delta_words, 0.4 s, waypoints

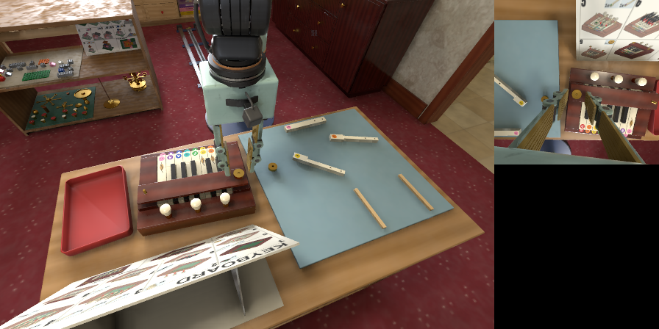R -10 437 351, 0 100 0, -98 0 -21, 46. Camera 1332, 2 78 62, 100 -2 0

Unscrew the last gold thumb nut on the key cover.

R down 22
